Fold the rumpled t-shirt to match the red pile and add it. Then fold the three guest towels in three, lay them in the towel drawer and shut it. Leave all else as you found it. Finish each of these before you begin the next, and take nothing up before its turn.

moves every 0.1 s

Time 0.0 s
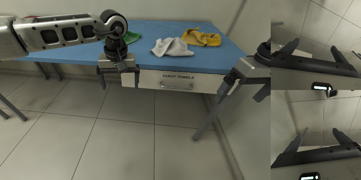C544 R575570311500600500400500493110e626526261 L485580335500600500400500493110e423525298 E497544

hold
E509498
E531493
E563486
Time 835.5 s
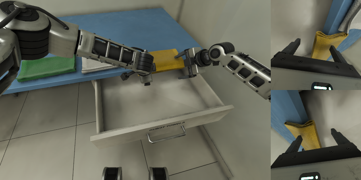C553 R553608371461576552519562424100e605565278 L512608361511576564481438577101e446530306 E500552

R498502506516500504500 L499502506516500504496e510505499
R499501505515500504500 L499501506515500503500
R499501505514500503495 L499501505514500503497
R499501505513500503500 L499501505513500503500e505515499
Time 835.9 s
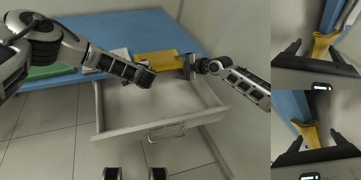C553 R553609374457560567515578439095e607569272 L512609364507560579485422561094e450534306 E500552

R499500505512500503497 L499501505512500502500e502519499
R499500505512500502500 L499501505512500503500e503518498
R499500505513500503496 L498500505513500503494e502517497
R498500505513500503500 L499498505513500503500e504515497
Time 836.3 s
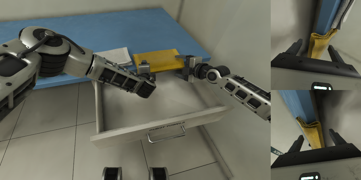C553 R553609376454544577511589456088e607573269 L511609366505544590489411545088e451541305 E500552

R498498506513500503496 L499497506514500503496e503516496
R498495506514500504500 L499496506514500503500e503519496
R499495505514500503500 L498496505513500503500e500520495
R501498503508500501500 L499497503508500502500
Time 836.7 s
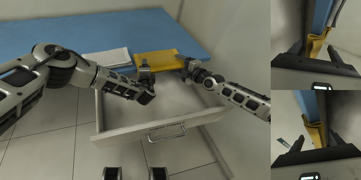C553 R552607378453526584507596474084e607571270 L511607368503526596494404527084e452549303 E500552

hold
L500500499501500500500
hold
hold
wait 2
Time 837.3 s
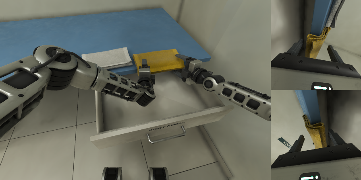C553 R552607378453526584507596474084e608569271 L510607368503525597494403525084e452550303 E500552

R499500500
hold
hold
hold
R500497500505500502490 L500497500505500501490
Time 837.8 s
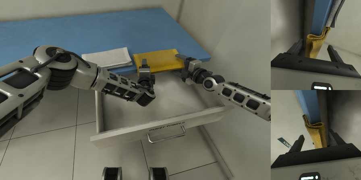C553 R552607378453526584507596474084e608569271 L510607368503525597494403525084e452550303 E500552

R500494500509500502484 L501494500509500502484
R501494497507500501500 L502494497e499507498
R501496494502500501496 L501495494502500500496e497503500
R502496494 L500497493
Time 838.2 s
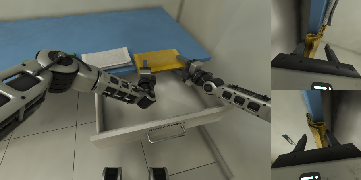C553 R552604377452517586504598483064e609568270 L511604367502517599496402517064e453552302 E500552

R501497494500500500496 L502497494500500500496
R501498494 L501498495
R501498495500500500495 L501498495500500500495
R501497495 L501497496
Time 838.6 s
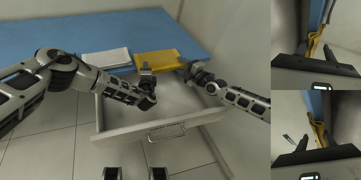C553 R553603374452517586504598483055e611569267 L511603364503517599496402517055e453551303 E500552

R501497495500500500495 L501497496500500500495
R501497495 L501497495
R501497496500500500497 L501497495500500500497
R501497497 L501497497
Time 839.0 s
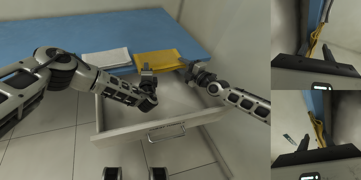C553 R553602372452517586504598483047e612570264 L512602362503517599496402517047e452550303 E500552

R500496497500500500497 L500496498500500500497
R500496498 L500496498
R500496498 L500497498
L500498499
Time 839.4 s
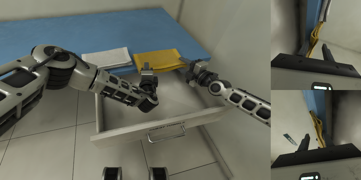C553 R553600371452517586504598483044e612572262 L512600361503517598496402517044e452550303 E500552

hold
hold
hold
R500500503 L500501502
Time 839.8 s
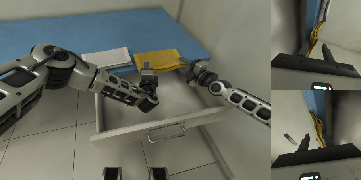C553 R553600371452517586504598483044e611572262 L512600361503517599496402517044e452549303 E500552

R499501505500500500497 L499501505500500500497
R499501506 L499501506
R499501506 L499501505
R499501506 L499502505
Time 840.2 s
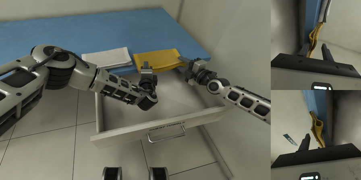C553 R553601374452517586504598483041e611570265 L512601364503517599496402517041e452550303 E500552

R498501505 L498502506
R499501506 L498501506
R500502505 L499501505
R500501503
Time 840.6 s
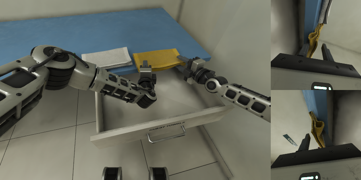C553 R552601376452517586504598483041e610569268 L511601366503517599496402517041e451550303 E500552

L500500501
hold
hold
R500501498500500500492 L500501498500500500492
R501502497500500500485 L501502496500500500484
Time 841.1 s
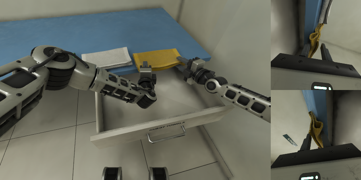C553 R552602376452517586504598483026e610569268 L511602366503517598496402517025e451550303 E500552

R501503496 L501503496
R501503496501500500490 L501503497500500500490
R501503498 L500502498500500500492
R500502499500500500492 L500502499500500500493
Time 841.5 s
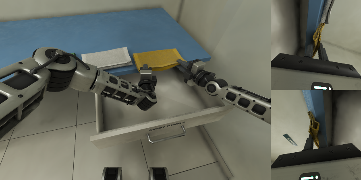C553 R553603375452516586504599484012e611569267 L511603364503517598496402517018e452551303 E500552

R500502499 L500503499
R500503499499500500494 L500503499500500500493e504499500
R501503500500500500494 L500503499500500500495
R500503500500500500500 L500502500
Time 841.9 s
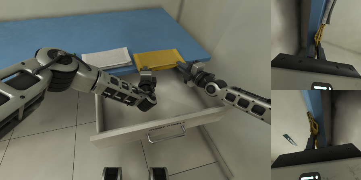C553 R553604374452517586504598483009e611569267 L511604364503517599496402517008e453551303 E500552

hold
hold
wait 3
R501497500497501499500e498508493 L500497499498500500500
R497492498495499499500e494518486 L501493498495500499500
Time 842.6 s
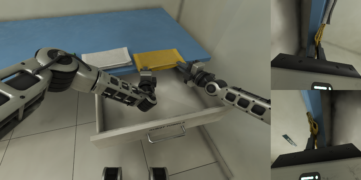C553 R553604374453519586505598481009e610570266 L511604364503518598496402518008e452551303 E500552

R496490496495498499500e489524484 L500491498494499499500
R501491497494501498500e486523485 L500491498493499499500
R504490498491502498500e489516491 L501488498491499498500
R503487497490502498500 L501486497490499498500
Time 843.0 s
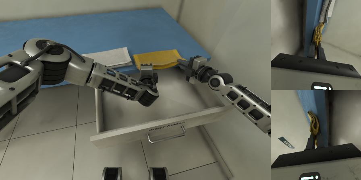C553 R552600373453527584507596473009e606579260 L512600363502527596494404527007e449546304 E500552

R502485497490501497500 L501486497490499498500
R502485496490501497500 L501485495490500498500
R502485495491501497500 L501485494490500498500
R501485493491501498500 L502485493491499498500
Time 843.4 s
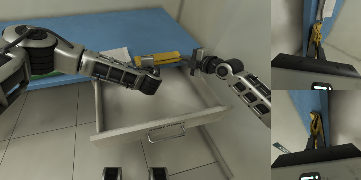C553 R554593371457543579511590457009e606578262 L512592361503543590490410543007e445539306 E500552

R501484493491501498500 L502485493491499499500
R501484493491501497500 L502484493491499499500
R501485493491501497500 L501485493491499498500
R501485493491500498500 L501485493491499498500
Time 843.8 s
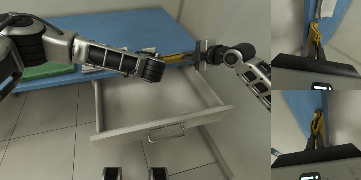C553 R554586368460555573514583445008e608573265 L513586357503555584487417555007e443534306 E500552

R502485493491500498500 L501485493490499499500e499484501
R501487492492501498500 L501487493492499499500e500486501
R500492491494501498500 L501491492494499499500e498493501
R499495491496500499500 L499495491496500499500
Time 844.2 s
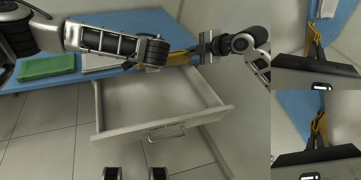C553 R555580364463564567515575436008e609569269 L514580354503564577484425564007e442529306 E500552

R499496491497499499500 L499496491496500499500
R499495491496500499500 L499496491496500499500
R499495491496500499500 L499495491496500499500
R495500492497500499500 L495500493497499500500
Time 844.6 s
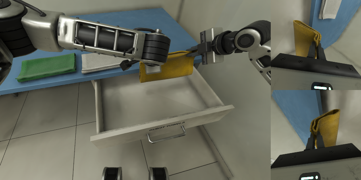C553 R554578360463569563517571432008e611567269 L513578350504568573483429568007e440528306 E500552

R489508495 L489508495498499500500
R485514498498501499500 L485514497498499500500
R483515499 L483515498498499501500
R483514498499501499500 L483515498
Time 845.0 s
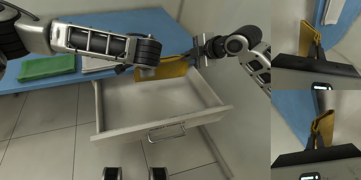C553 R549583358465570562517570430008e608570270 L507583348502570571483430570007e435530305 E500552

R484515497 L484515498498500501500
R484515498499501499500 L484514498498499500500
R484515498 L484515498
R484514499499501499500 L484515499499499501500
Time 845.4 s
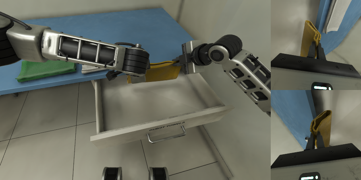C553 R541590357467572561517569429008e604574271 L500590347502572570482432571007e429533304 E500552

R485515500 L485515500499499501500
R486515501499500499500 L486516500498499501500
R486515500499501499500 L485515501e490504497
R486515500500501499500 L485514501e491503497
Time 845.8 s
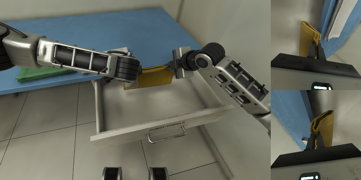C553 R535596357468573561517568428008e598577273 L493596347500573569483432572007e425536303 E500552

R485516500500501499500 L486515500499499501500e491504497
R486515501499501499500 L486516500
R486515501499501499500 L485516501499499501500
R489511501 L489511501
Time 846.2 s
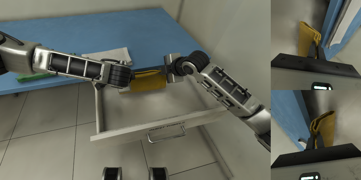C553 R528604358470574561517567428008e593581274 L487604347498573568482433572007e421539301 E500552

R495505500500500499500 L495505500
hold
hold
hold
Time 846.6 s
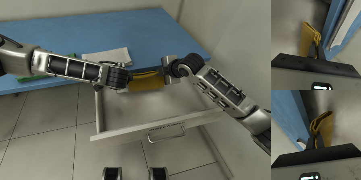C553 R527605358471574561518567428008e592582274 L486605347498573568483433572007e420539301 E500552

R500500500
hold
hold
hold
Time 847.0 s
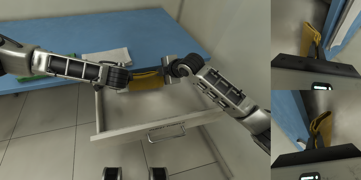C553 R527605358471574561518567428008e592582274 L486605347498573568483433572007e420539301 E500552

hold
hold
hold
hold
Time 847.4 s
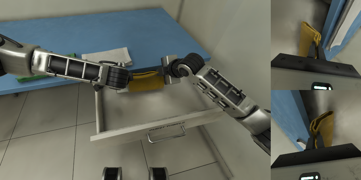C553 R527605358471574561518567428008e592582274 L486605347498573568483433572007e420539301 E500552

hold
hold
hold
hold
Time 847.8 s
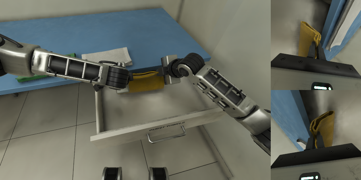C553 R527605358471574561518567428008e592582274 L486605347498573568483433572007e420539301 E500552

hold
hold
hold
R499505503 L499505503
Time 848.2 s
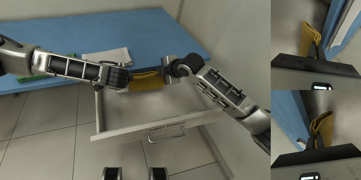C553 R527605358471574561518567428008e592582274 L486605347498573568483433572007e420539301 E500552

R499510507 L498510507
R498512508 L498513508
R498512508 L498512508
R499512508 L498512508
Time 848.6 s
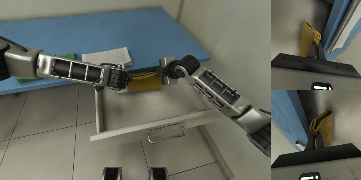C553 R526610361471574561518567428008e590582275 L485610351498573568483433572007e421542301 E500552

R499511506 L499511506
R500511499499500500500 L500510499499500499500
R502510491498500500500 L502510491498500499500
R503509488498500499500e502506491 L503510488497500500500
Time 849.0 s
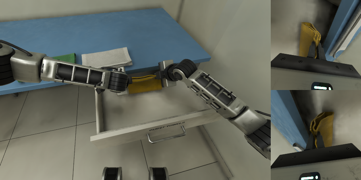C553 R526615361471574560518566427008e589583274 L485615350498574567482434573007e421545300 E500552

R503510488497500499500 L503509488497500500500e504502501
R502511488497500500500 L502511487497500499500
R503511487497500500500 L503511487497500499500
R503512487497500499500 L503512487497500499500
